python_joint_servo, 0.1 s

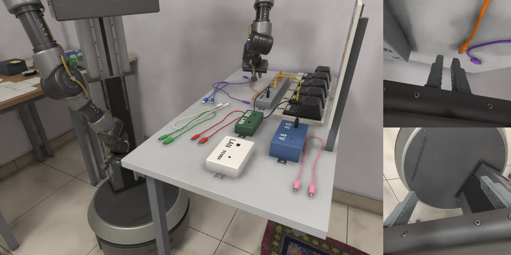R joints 21 -3 -123 38 -27 -16 8, 130 -70 506, -20 6 -98, -76 -64 11, 110. L joints 66 60 -134 96 -75 -31 -96, 184 647 839, -40 61 -68, -84 -55 0, 15. Torso joints 856. Base. Camera 1084 -253 1239, -76 43 -48, 51 86 -4
right.servo_j([0.373, -0.053, -2.152, 0.672, -0.477, -0.283, 0.146])
right.gripper.move(0.110)
left.servo_j([1.159, 1.056, -2.331, 1.667, -1.314, -0.535, -1.676])
left.gripper.move(0.015)
torso.move(0.856)
base.move(0.000, 0.000, 0.000)

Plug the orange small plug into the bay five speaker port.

right.servo_j([0.373, -0.054, -2.152, 0.671, -0.478, -0.283, 0.147])
left.servo_j([1.103, 0.978, -2.330, 1.671, -1.366, -0.529, -1.551])
left.gripper.move(0.013)
